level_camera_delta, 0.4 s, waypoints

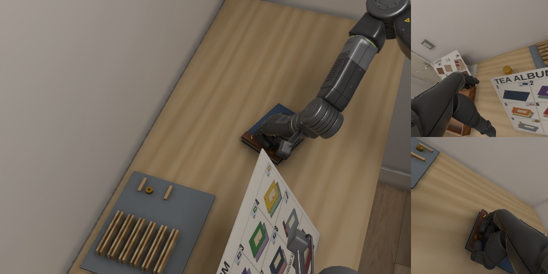R 145 1092 839, -1 100 0, -73 -1 69, 11, tips 17 29 106, 18 65 108, 7 44 74, -10 40 66, -21 39 60. L 31 798 240, 0 100 0, 99 0 13, 96, tips 15 12 123, 21 -106 124, 4 -106 125, -13 -107 122, -28 -104 102. Base. Camera 1116, -2 78 63, 100 2 0

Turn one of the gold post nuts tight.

R501503499500501500494t500502500i500495500m500500499r500500499l500500500 L500500500 B500500500
